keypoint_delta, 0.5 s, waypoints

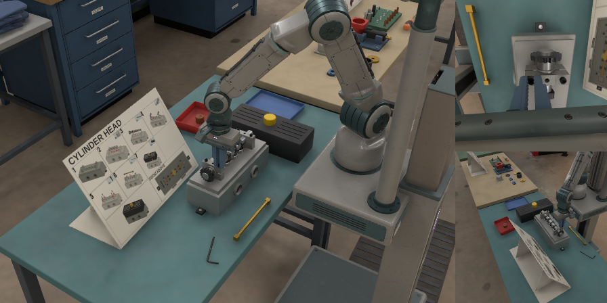R -24 988 1215, 0 100 0, -87 0 49, 9. Camera 1144, 0 61 79, 100 0 0

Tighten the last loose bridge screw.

R500501501510499538491499464
